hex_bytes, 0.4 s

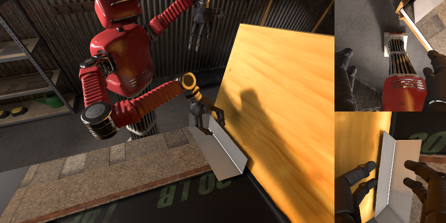R 192 546 375, 57 71 -40, -80 38 -47, 49, tips 18 -33 147, 18 33 146, -18 33 146, -18 -33 147. L 153 347 747, 0 100 0, -50 0 -87, 126, tips 18 74 147, 18 -74 147, -18 -74 147, -18 74 147. Camera 1852, -2 76 65, 100 2 0

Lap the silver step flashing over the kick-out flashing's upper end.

done
